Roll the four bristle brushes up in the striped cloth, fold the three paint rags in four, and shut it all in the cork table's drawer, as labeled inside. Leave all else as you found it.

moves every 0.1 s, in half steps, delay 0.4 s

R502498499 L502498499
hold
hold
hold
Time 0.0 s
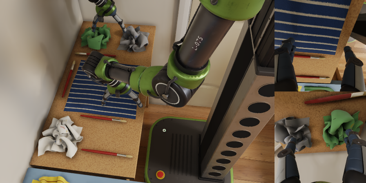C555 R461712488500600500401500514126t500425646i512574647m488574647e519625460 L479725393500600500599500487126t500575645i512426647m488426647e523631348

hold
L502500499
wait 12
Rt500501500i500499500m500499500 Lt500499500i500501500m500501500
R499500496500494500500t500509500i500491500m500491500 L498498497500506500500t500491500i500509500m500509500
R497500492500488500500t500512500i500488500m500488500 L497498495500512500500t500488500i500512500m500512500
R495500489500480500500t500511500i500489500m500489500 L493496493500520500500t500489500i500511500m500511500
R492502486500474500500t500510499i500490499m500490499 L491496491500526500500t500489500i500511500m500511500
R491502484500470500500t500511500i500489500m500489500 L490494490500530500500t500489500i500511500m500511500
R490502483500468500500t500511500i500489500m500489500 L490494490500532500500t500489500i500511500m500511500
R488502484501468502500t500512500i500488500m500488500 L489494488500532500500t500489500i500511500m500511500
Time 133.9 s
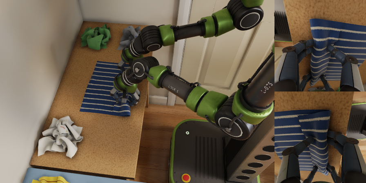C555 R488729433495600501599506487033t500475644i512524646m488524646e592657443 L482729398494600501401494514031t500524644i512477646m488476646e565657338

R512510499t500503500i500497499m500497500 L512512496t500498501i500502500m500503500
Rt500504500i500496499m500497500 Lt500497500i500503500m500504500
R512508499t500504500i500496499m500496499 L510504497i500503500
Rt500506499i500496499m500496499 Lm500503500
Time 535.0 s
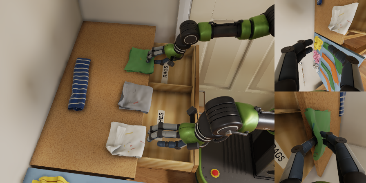C555 R509729453416553512447415507000t500490647i512506649m488509648e632672449 L510684334416553512552585492040t500529645i512472647m488472646e627670342

Rt500526487i500480490m500484491
Rt500527486i500479489m500481490
Rt500526486
hold
hold
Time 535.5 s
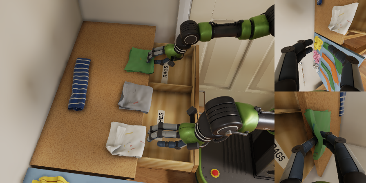C555 R510729453416553512447415507000t500491647i512505649m488507648e633672449 L510684334416553512552585492040t500529645i512472647m488472646e627670342

R503490500499500498500
R502478503499500496500
R503460505500500493500
R505446507497500490500
R509438509498500487500
R511436512498500487500
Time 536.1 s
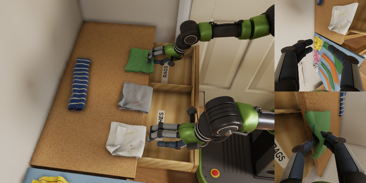C555 R510728453416553512447415507000t500492647i512505648m488507648e633672449 L510684334416553512552585492040t500529645i512472647m488472646e627670342

R518438514498500487500m500481490
R523442515497500485500
R533448518498500484500
R539456521498500484500
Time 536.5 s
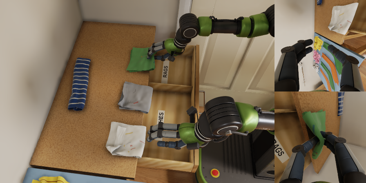C555 R510721454419558511443418508000t500492647i512505648m488507648e632672449 L510684334416553512552585492040t500529645i512472647m488472646e627670342

R548472522500500486500
R555490522499502488500
R553512519499500491500
R548528515
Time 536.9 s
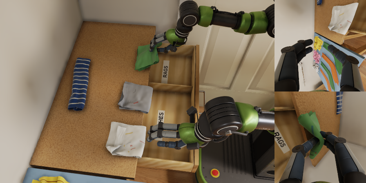C555 R514711456425565510436424509000t500492647i512505648m488507648e631672448 L510684334416553512552585492040t500529645i512472647m488472646e627670342

R537544511499500496500
R527550508
R517548503
R508540501
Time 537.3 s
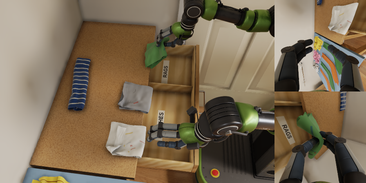C555 R521709460429570510431428510000t500492647i512505648m488507648e634672448 L510684334416553512552585492040t500529645i512472647m488472646e627670342

hold
R503512500
hold
hold
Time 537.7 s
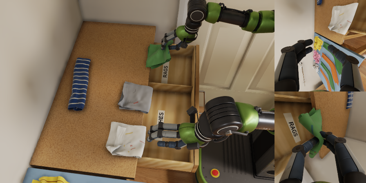C555 R526717461430571509430430510000t500492647i512505648m488507648e638671447 L510684334416553512552585492040t500529645i512472647m488472646e627670342

hold
R507502500499500496500
R514504500499500491500
R522506499497500485500
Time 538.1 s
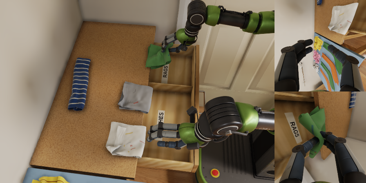C555 R527720461430571510430430510000t500492647i512505648m488507648e639671447 L510684334416553512552585492040t500529645i512472647m488472646e627670342

R527510500496500481500
R527516500498500480500
R523522501497500482500
R514528502499500488500
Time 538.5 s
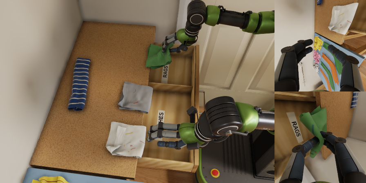C555 R528721461432573509428432510000t500492647i512505648m488507648e639671447 L510684334416553512552585492040t500529645i512472647m488472646e627670342

R505532504
R495534503500500500500
R488532504501500504500
R485528503
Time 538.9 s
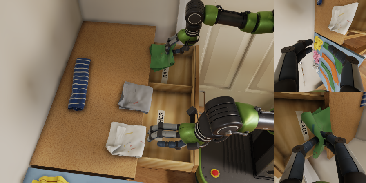C555 R532724461440580508421440511000t500492647i512505648m488507648e637671447 L510684334416553512552585492040t500529645i512472647m488472646e627670342

R487520502501500504500
R491510501
hold
R500500500
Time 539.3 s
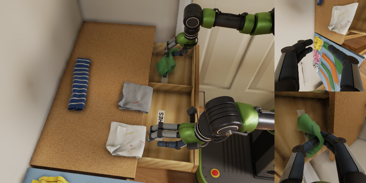C555 R531730462440580508421440511000t500492647i512505648m488507648e635671447 L510684334416553512552585492040t500529645i512472647m488472646e627670342

hold
hold
hold
hold
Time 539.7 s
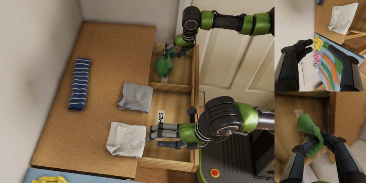C555 R529731462439579508422439511000t500492647i512505648m488507648e635671447 L510684334416553512552585492040t500529645i512472647m488472646e627670342

hold
hold
hold
hold
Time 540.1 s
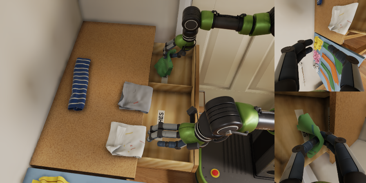C555 R529732462439579508422439511000t500492647i512505648m488507648e635671447 L510684334416553512552585492040t500529645i512472647m488472646e627670342

hold
hold
L509504516503504498500
L515510536507510495500
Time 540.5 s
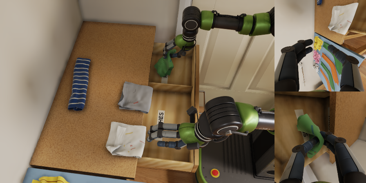C555 R529732462439579508422439511000t500492647i512505648m488507648e635671447 L510684334416553512552585492040t500529645i512472647m488472646e627670342

L524520561513518491500
L531526581516524488500
L535532595520528486500
L538534603521530485500
L540534604521530485500
L540534604521530485500
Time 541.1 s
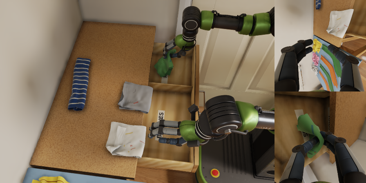C555 R529732462439579508422439511000t500492647i512505648m488507648e635671447 L512685338418554517554584492040t500529645i512472647m488472646e628670342

L538534603521530485500
L538536603521530485500
L537536604521530485500
L536540602524530485500
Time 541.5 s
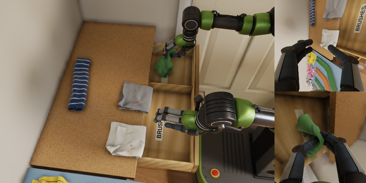C555 R529731462439579508422439511000t500492647i512505648m488507648e635671447 L518692357428558538560580493040t500529645i512472647m488472646e631670340

L533546602524530485500
L532550600524528485500
L529554600522526487500
L528556598522524487500
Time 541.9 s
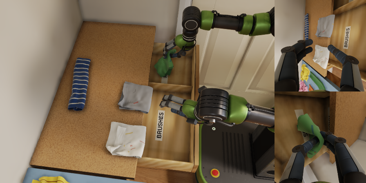C555 R529731462439579508422439511000t500492647i512505648m488507648e635671447 L524697372439558553564576492040t500529645i512472647m488472646e631670338

L527558596522524487500
L527558596522524487500
L527558596522524487500
L528556595522522487500
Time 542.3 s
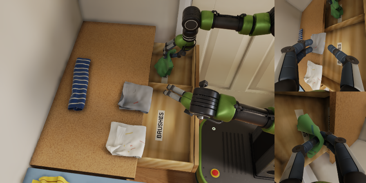C555 R529731462439579508422439511000t500492647i512505648m488507648e635671447 L529705389453554569569572491040t500529645i512472647m488472646e627670336

L523548581521520488500
L519538565516516491500
L512524541
hold
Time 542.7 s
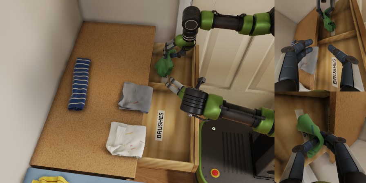C555 R529732462439579508422439511000t500492647i512505648m488507648e635671447 L534715407468547582573567490040t500529645i512472647m488472646e619672336

L505504507502502499500
hold
hold
hold
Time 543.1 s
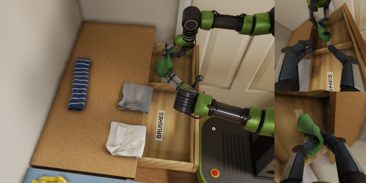C555 R529732462439579508422439511000t500492647i512505648m488507648e635671447 L537721417477541588576564489040t500529645i512472647m488472646e615672337

R503484498500500503500
R505464497501500504500
R508436497501500509500
R508416497501500512500
R502404496503500515500
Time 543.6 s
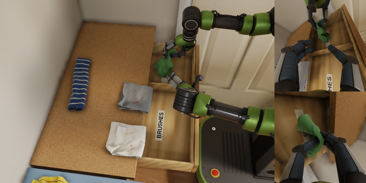C555 R529732462439579508422439511000t500492647i512505648m488507648e635671447 L537722418478541589576564489040t500529645i512472647m488472646e614672338

R492398496503500518500
R479400498503500518500
R466406500503500518500
R446424504502500516500
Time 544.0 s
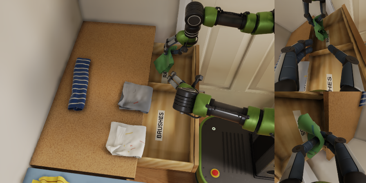C555 R530723462436577509424436511000t500492647i512505648m488507648e638671447 L537722418478541589576564489040t500529645i512472647m488472646e614672338

R426444506502500513500
R411464509501500512500
R402480511503500510500
R399490510501500509500
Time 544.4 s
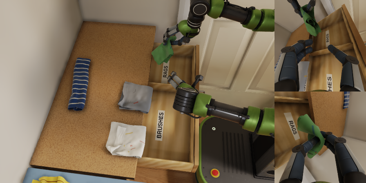C555 R527707461429570510430429510000t500492647i512505648m488507648e638671447 L537722418478541589576564489040t500529645i512472647m488472646e614672338

R398494511501500509500
R399496513500500507500
R399498513500500507500
R399500513
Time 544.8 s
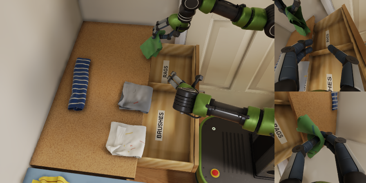C555 R514700463425565510436424509000t500492647i512505648m488507648e627672448 L537722418478541589576564489040t500529645i512472647m488472646e614672338

R399504513501500504500
R399504513501500504500
R402506513501500504500
R416504513501500504500
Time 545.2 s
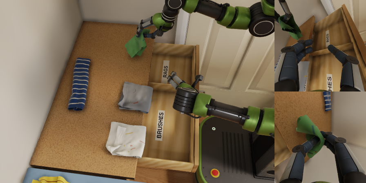C555 R497700465422562510439421509000t500492647i512505648m488507648e613671450 L537722418478541589576564489040t500529645i512472647m488472646e614672338

R434502510
R460500506
hold
hold
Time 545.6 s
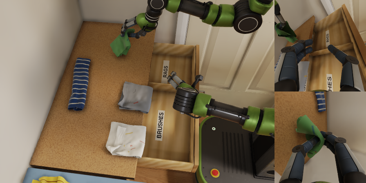C555 R480701467421560511441420508000t500492647i512505648m488507648e598668452 L537722418478541589576564489040t500529645i512472647m488472646e614672338

hold
hold
hold
hold
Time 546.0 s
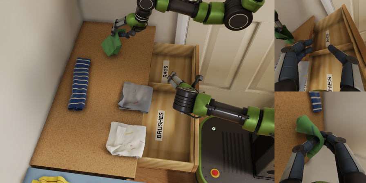C555 R471701468420559511441419508000t500492647i512505648m488507648e591665453 L537722418478541589576564489040t500529645i512472647m488472646e614672338

R503504500
R506510501
R511518502
R520522503
R526520506501500502500
R531514510
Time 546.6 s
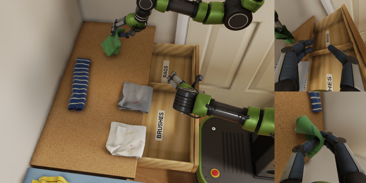C555 R471702468420559511442419508000t500492647i512505648m488507648e590665453 L537722418478541589576564489040t500529645i512472647m488472646e614672338

R533510511
R534508510500500503500
R535508507
R536510506500500503500
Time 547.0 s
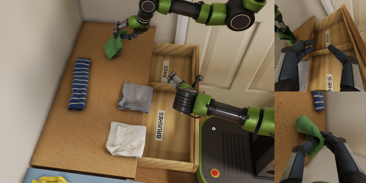C555 R474705469420559511442419508000t500492647i512505648m488507648e593666453 L537722418478541589576564489040t500529645i512472647m488472646e614672338

R536512502
R536516499502500503500
R535516497
R534518496
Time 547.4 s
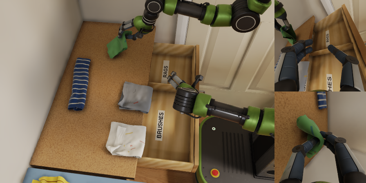C555 R479707471419558511443418508000t500492647i512505648m488507648e598668453 L537722418478541589576564489040t500529645i512472647m488472646e614672338

R533518494500500503500
R533518494
R533518494
R530518494
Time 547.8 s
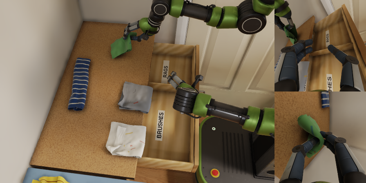C555 R484709471418557511444418507000t500492647i512505648m488507648e604670452 L537722418478541589576564489040t500529645i512472647m488472646e614672338

R525516494
R521512495
R515508497
hold
